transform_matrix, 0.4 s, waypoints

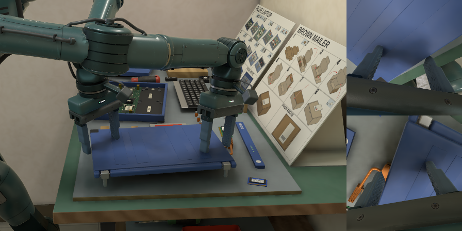R 594 -129 68, -9 -10 -99, -75 -64 14, 71. L 334 -101 66, 10 9 -99, -76 -64 -13, 71. Base. Camera 387 -1041 506, 11 92 -37, 99 -10 3
right matrix: 0.652 -0.753 -0.094 0.594 -0.758 -0.644 -0.099 -0.129 0.014 0.136 -0.991 0.068; gripper: 0.071
left matrix: 0.646 -0.758 0.096 0.334 -0.763 -0.639 0.093 -0.101 -0.009 -0.133 -0.991 0.066; gripper: 0.071
base: 0.000 0.000 0.000

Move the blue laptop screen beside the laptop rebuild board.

right matrix: 0.496 -0.859 -0.125 0.563 -0.868 -0.490 -0.075 -0.154 0.003 0.145 -0.989 0.095; gripper: 0.070
left matrix: 0.496 -0.860 0.119 0.325 -0.868 -0.491 0.071 -0.078 -0.003 -0.139 -0.990 0.096; gripper: 0.070
